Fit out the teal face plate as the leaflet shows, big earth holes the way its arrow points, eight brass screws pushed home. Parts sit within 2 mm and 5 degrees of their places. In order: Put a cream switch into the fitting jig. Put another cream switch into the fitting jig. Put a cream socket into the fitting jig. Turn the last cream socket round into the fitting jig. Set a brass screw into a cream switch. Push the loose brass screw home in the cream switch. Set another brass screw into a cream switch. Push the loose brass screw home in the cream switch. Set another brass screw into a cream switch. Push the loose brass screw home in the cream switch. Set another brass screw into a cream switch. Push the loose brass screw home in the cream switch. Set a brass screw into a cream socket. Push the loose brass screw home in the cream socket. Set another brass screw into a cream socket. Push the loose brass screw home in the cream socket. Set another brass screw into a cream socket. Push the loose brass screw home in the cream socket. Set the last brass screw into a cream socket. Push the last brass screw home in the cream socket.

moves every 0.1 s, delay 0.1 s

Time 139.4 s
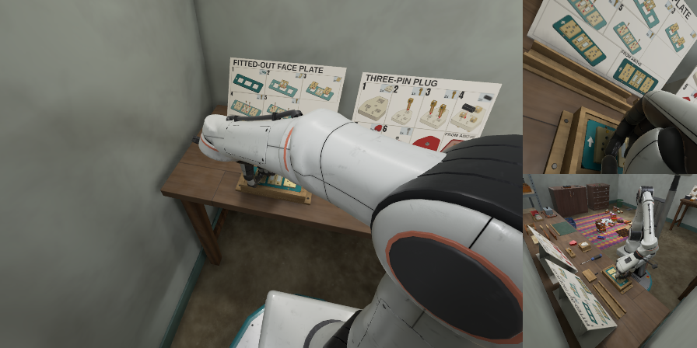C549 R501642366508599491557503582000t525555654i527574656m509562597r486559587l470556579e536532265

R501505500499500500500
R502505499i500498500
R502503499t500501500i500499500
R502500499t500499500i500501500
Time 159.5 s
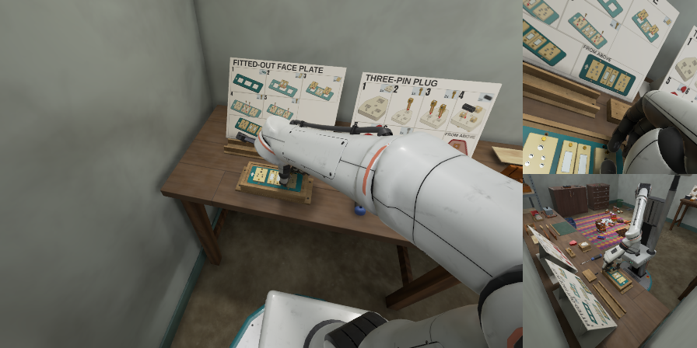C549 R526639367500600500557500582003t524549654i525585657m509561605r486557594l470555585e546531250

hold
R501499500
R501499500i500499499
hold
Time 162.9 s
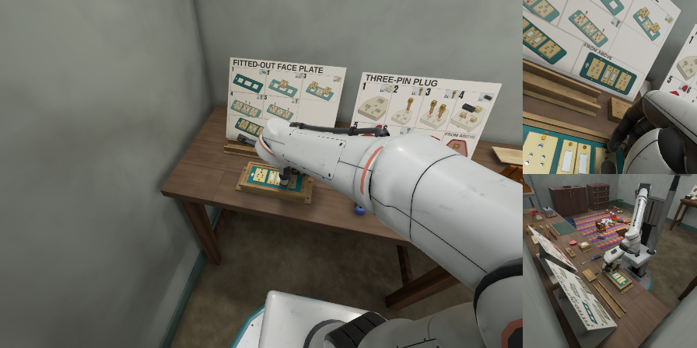C549 R526641367500600500557500582003t524549654i525585656m509562605r486557594l470555585e546531251

R500502500
R501502500i500499500
R501503500
R501503500
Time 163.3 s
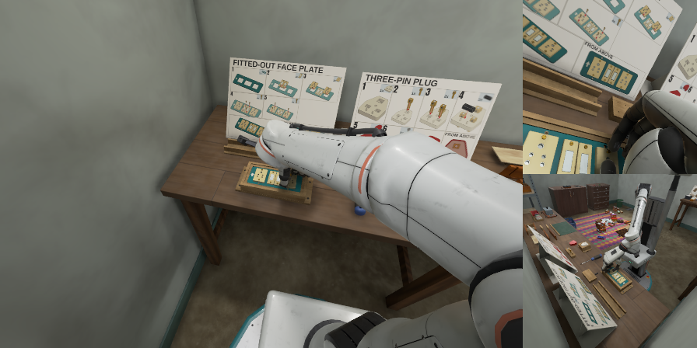C549 R526642368500600500557500582003t524549654i525585656m509562605r486557594l470555585e546531251

R500503499
R500503499
R500503499i499500501
Ri499500502
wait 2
R501500499i499501502
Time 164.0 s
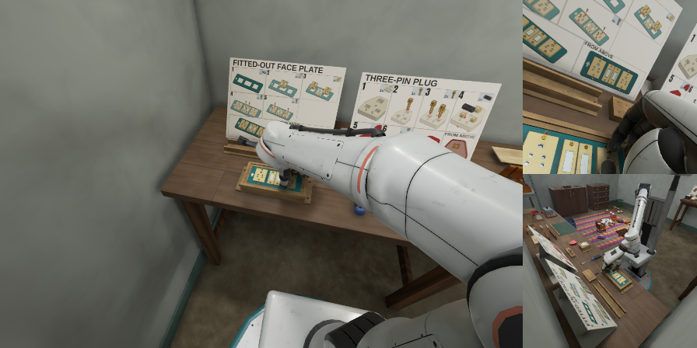C549 R526643368500600501557499582002t524549654i525584656m509561605r486557594l470555585e545531252

R501498500
R502498502
R503498503
R503497502
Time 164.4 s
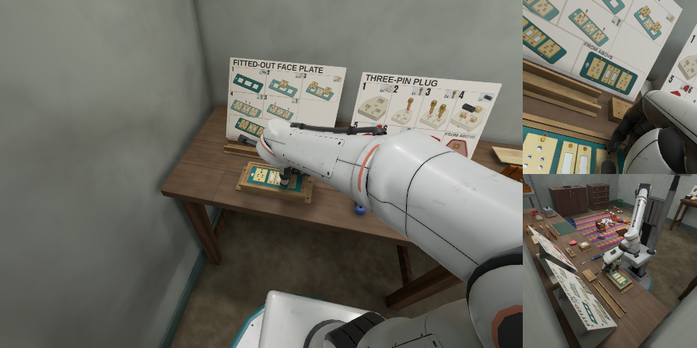C549 R527642369500600500557500582003t524549654i525585658m509561605r486557594l470555585e545531252

R502495501i500500499
R501493501
R501493500
R501494500
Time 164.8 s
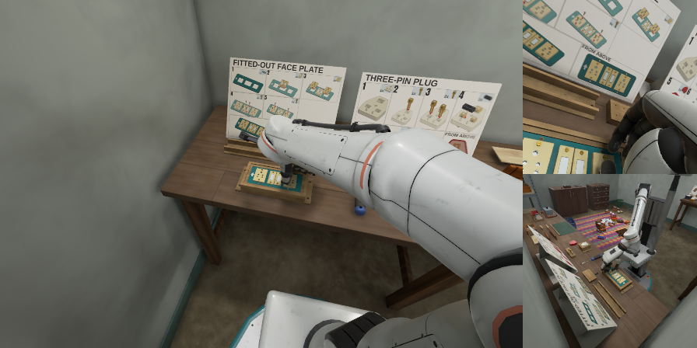C549 R528640369500600500557500582003t524549654i525585657m509561605r486557594l470555585e546531251

R500495500
hold
hold
R501500499
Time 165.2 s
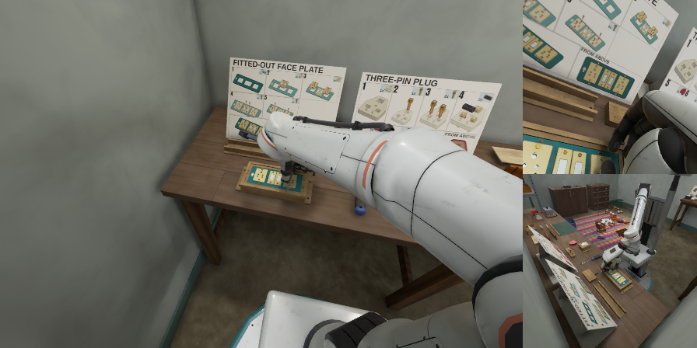C549 R527639369500600500557500582003t524549654i525585657m509561605r486557594l470555585e546531251

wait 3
R501501501499500500500
R500503503497500499500
R500504502496500498500
R500504501497500498500
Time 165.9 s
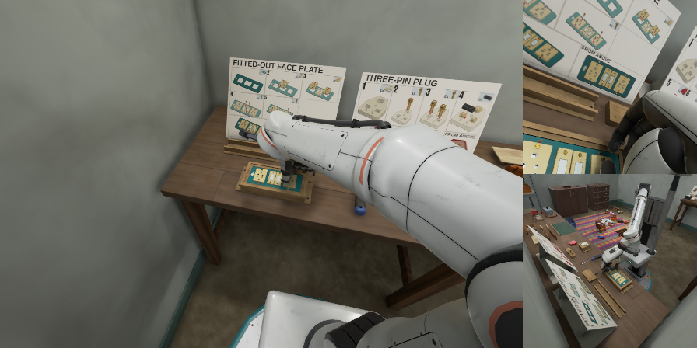C549 R527640370502600497557502582003t524549654i525585657m509561605r486557594l470555585e545531254

R500503500497500498500
R500502500497500498500
R500501501
hold
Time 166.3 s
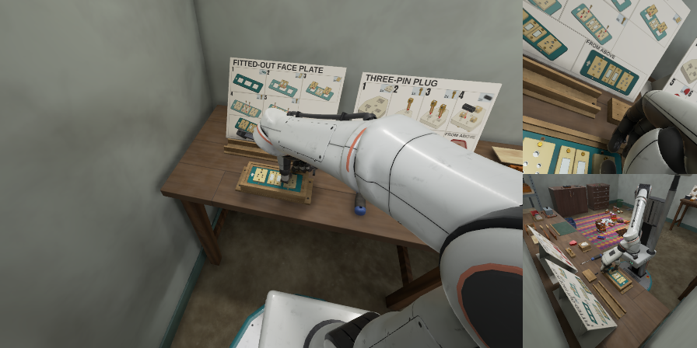C549 R527641370505600493557503582003t524549654i525585657m509561605r486557594l470555585e543531257

R501499499500500500500
R501499499t500503500i500497500
Rt500505500i501495500
Ri501495500
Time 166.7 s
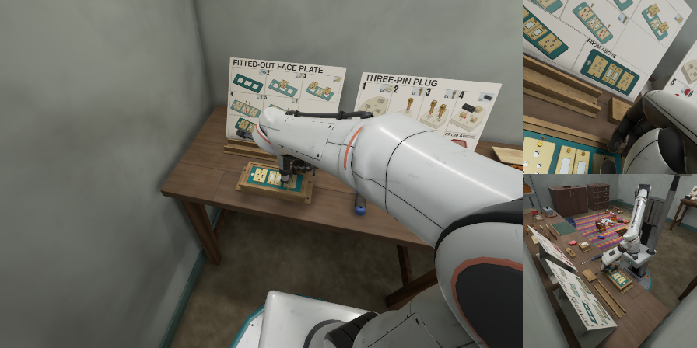C549 R527641370505600492557504582002t524550654i525584657m509561605r486557594l470555585e543531257

Rt500503500i501494500
Rt500503500i500495500
Rt500503500i500494500
Rt500499500i500499499
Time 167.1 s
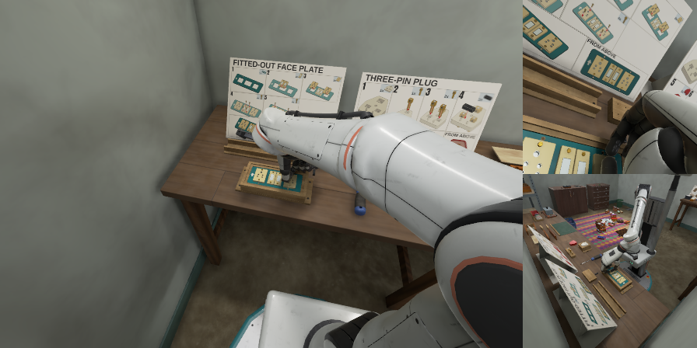C549 R527641370505600492557504582000t524554654i526577657m509561605r486557594l470555585e543531257

Rt500499499i500499498m500500497r500500497l500501497
Rt501503499i501497499m500500496r500500496l501500496
Ri500497499m500500495r500500496l501500496
Rm500500496r500500496l500501497
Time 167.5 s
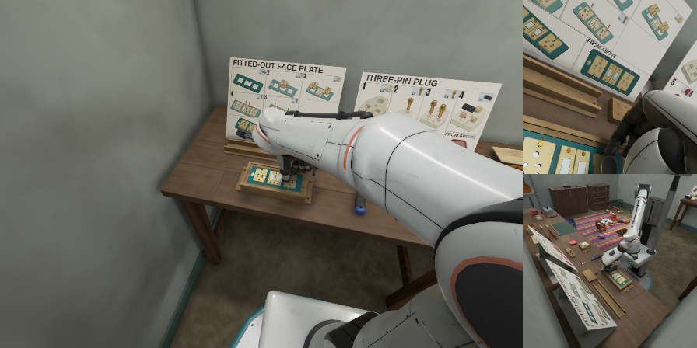C549 R527641370505600492557504582000t524555654i527575656m509562603r486557591l470556582e543531257

Rt500502499m500500496r500501497
Rr499501497l500501498
hold
hold
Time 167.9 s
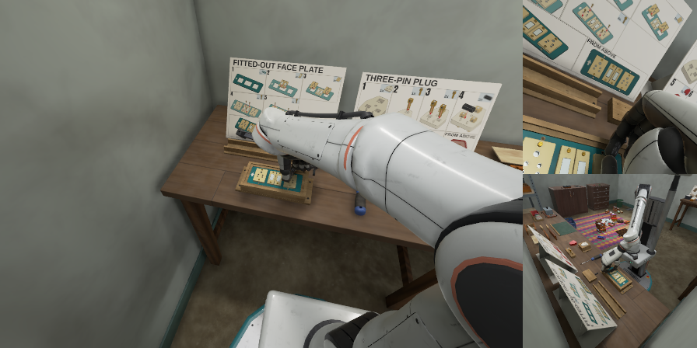C549 R527641370505600492557504582000t524555655i527574656m510562597r486558587l469557578e543531257

hold
R501499500
R502498500
R503498501
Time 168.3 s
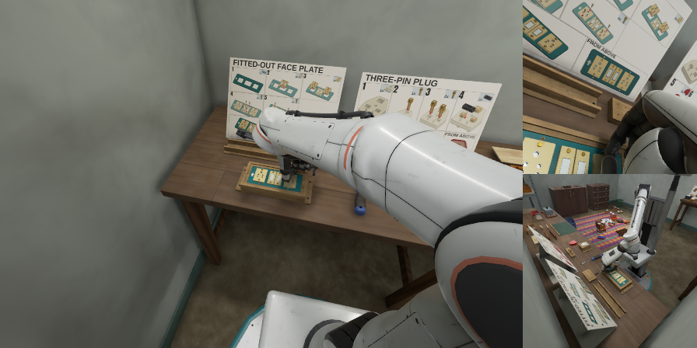C549 R528641370505600492557504582000t524555655i527574656m510562597r486558586l469557578e543531257

hold
R502499500
R502500500
R501501500
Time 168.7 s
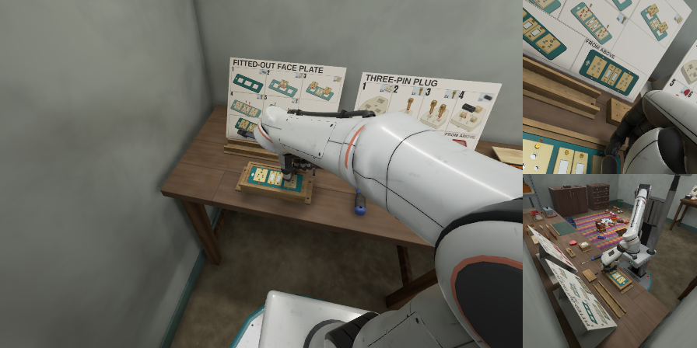C549 R528641370505600492557504582000t524555654i527574656m510562597r486558586l469557578e544531257

hold
R501501499
R501501499
hold
